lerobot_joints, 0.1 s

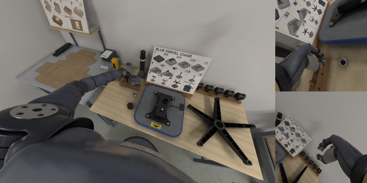R joints 65 86 -36 110 94 -62 6, 510 -385 533, 32 11 -94, 88 32 34, 17, tips 15 31 124, 23 62 125, 6 63 125, -10 40 66, -21 39 60. L joints 41 39 -60 71 79 -42 -37, 581 216 49, 0 0 -100, -63 78 0, 4, tips 15 -36 124, 24 -54 125, 7 -56 125, -10 -40 62, -21 -39 56. Torso joints 729. Base. Head 21 57. Camera 116 25 727, 51 20 -84, 36 -93 0
{"right_j1.pos": 65.2, "right_j2.pos": 86.4, "right_j3.pos": -35.6, "right_j4.pos": 110.2, "right_j5.pos": 94.1, "right_j6.pos": -61.5, "right_j7.pos": 5.6, "right_grip.pos": 17, "right_thumb_x.pos": 14.9, "right_thumb_y.pos": 31.1, "right_thumb_z.pos": 124.2, "right_index_x.pos": 23.4, "right_index_y.pos": 62.3, "right_index_z.pos": 125.1, "right_middle_x.pos": 6.4, "right_middle_y.pos": 63.0, "right_middle_z.pos": 125.3, "right_ring_x.pos": -9.8, "right_ring_y.pos": 40.1, "right_ring_z.pos": 66.2, "right_little_x.pos": -21.5, "right_little_y.pos": 39.1, "right_little_z.pos": 59.7, "left_j1.pos": 41.2, "left_j2.pos": 39.4, "left_j3.pos": -59.5, "left_j4.pos": 70.9, "left_j5.pos": 79.2, "left_j6.pos": -42.4, "left_j7.pos": -37.2, "left_grip.pos": 5, "left_thumb_x.pos": 14.9, "left_thumb_y.pos": -36.0, "left_thumb_z.pos": 124.2, "left_index_x.pos": 24.1, "left_index_y.pos": -54.3, "left_index_z.pos": 125.0, "left_middle_x.pos": 6.7, "left_middle_y.pos": -56.5, "left_middle_z.pos": 124.8, "left_ring_x.pos": -9.6, "left_ring_y.pos": -40.1, "left_ring_z.pos": 62.5, "left_little_x.pos": -21.3, "left_little_y.pos": -39.4, "left_little_z.pos": 56.4, "t1.pos": 729.0, "forward.pos": 0.0, "left.pos": 0.0, "turn_left.pos": 0.0, "pan.pos": 20.9, "tilt.pos": 56.7}

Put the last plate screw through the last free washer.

{"right_j1.pos": 65.2, "right_j2.pos": 86.5, "right_j3.pos": -35.5, "right_j4.pos": 110.3, "right_j5.pos": 94.1, "right_j6.pos": -61.5, "right_j7.pos": 5.6, "right_grip.pos": 18, "right_thumb_x.pos": 14.9, "right_thumb_y.pos": 30.8, "right_thumb_z.pos": 124.3, "right_index_x.pos": 23.4, "right_index_y.pos": 62.1, "right_index_z.pos": 125.1, "right_middle_x.pos": 6.4, "right_middle_y.pos": 62.6, "right_middle_z.pos": 125.3, "right_ring_x.pos": -9.8, "right_ring_y.pos": 40.0, "right_ring_z.pos": 66.2, "right_little_x.pos": -21.3, "right_little_y.pos": 39.1, "right_little_z.pos": 59.8, "left_j1.pos": 41.0, "left_j2.pos": 42.2, "left_j3.pos": -60.1, "left_j4.pos": 78.5, "left_j5.pos": 73.9, "left_j6.pos": -42.7, "left_j7.pos": -27.1, "left_grip.pos": 1, "left_thumb_x.pos": 15.1, "left_thumb_y.pos": -38.1, "left_thumb_z.pos": 123.8, "left_index_x.pos": 23.8, "left_index_y.pos": -53.0, "left_index_z.pos": 124.6, "left_middle_x.pos": 6.7, "left_middle_y.pos": -56.3, "left_middle_z.pos": 125.3, "left_ring_x.pos": -9.7, "left_ring_y.pos": -40.3, "left_ring_z.pos": 62.4, "left_little_x.pos": -20.9, "left_little_y.pos": -39.3, "left_little_z.pos": 56.8, "t1.pos": 729.0, "forward.pos": 0.0, "left.pos": 0.0, "turn_left.pos": 0.0, "pan.pos": 20.7, "tilt.pos": 56.7}
